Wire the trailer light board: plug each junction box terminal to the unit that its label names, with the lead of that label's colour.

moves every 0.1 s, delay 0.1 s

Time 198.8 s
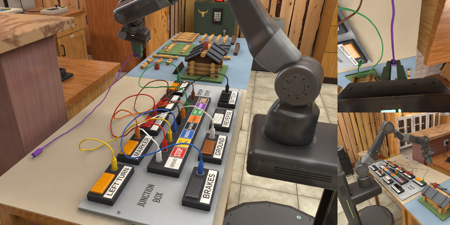C527 R471590554499596527409488539014e536491483

R542491457476503511500
R543494456475503510500
R543497456475502510500
R543500456475502510500
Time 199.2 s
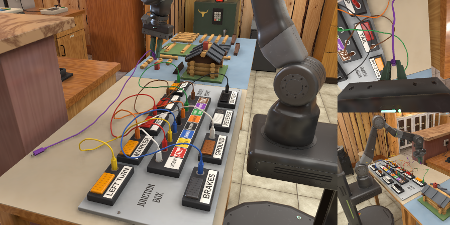C527 R490587536484598493412489546014e554480480

R542504457475502509500
R541512458475502508500
R539520460476501508500
R534529466481501506500
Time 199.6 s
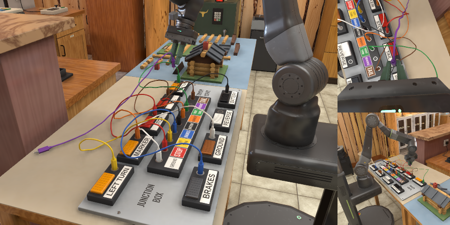C527 R508591518470586459415495552014e563478483

R527536472487501504500
R518539480492500502500
R511537488
R506531493
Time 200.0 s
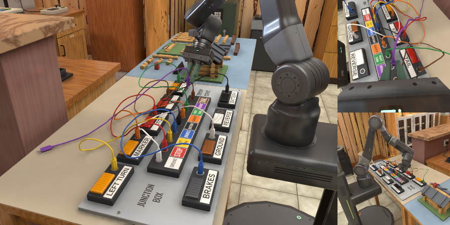C527 R518606508465576445415500553014e558484494

R503524496
R501516498
R500510500
R501508500
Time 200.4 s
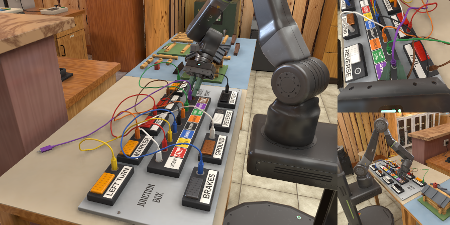C527 R519616506466576445415500553014e555488499

R501507499
hold
hold
hold
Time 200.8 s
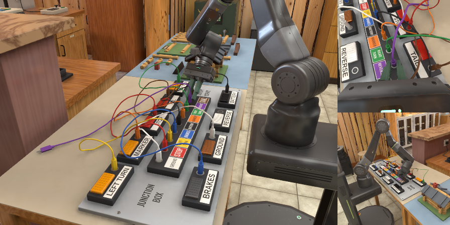C527 R519618506466576445415500553014e554489500

R501505499
R500509499
R500511499
R500511499
R500511499
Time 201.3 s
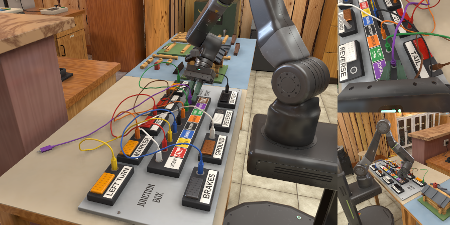C527 R519620507465576445415500553014e553490502

R500507499
R500503499
R500499499
R500498499
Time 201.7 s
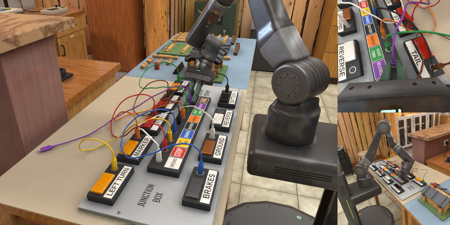C527 R519620506465576445415500553014e553490502

hold
hold
hold
hold
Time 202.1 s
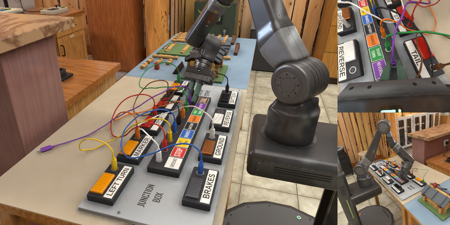C527 R519620506466577446415500553014e553490501

R501498499500500500510
R501498499500500500508
hold
hold
R501495502
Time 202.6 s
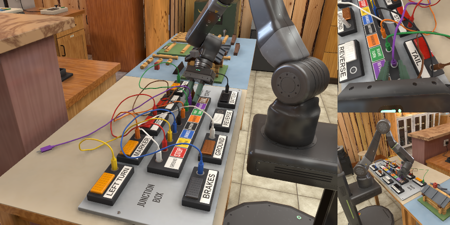C527 R519620506466577446415500553023e553490501

R504487506
R507477509
R507467509
R499460503499503499500
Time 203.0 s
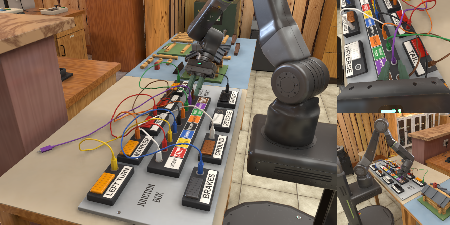C527 R521611510466577446415500553022e559485497

R485457494497507496500
R473464486494514492500
R465478481490521488500
R463488480488525486500
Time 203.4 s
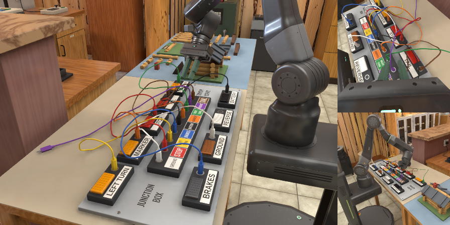C527 R513597506464576446425511565022e562479487

R465493481487527486500
R468495481487527485500
R468496481486527485500
R468497481486527486500
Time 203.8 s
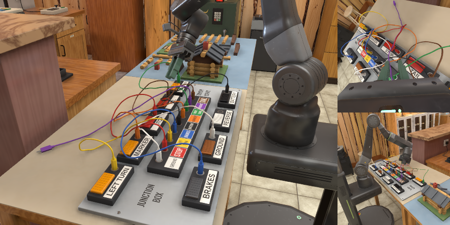C527 R496594497460575447467542584022e558479480

R468498482486527486500
R468498481485527485500
R468498481485526485500
R468498481485526486500
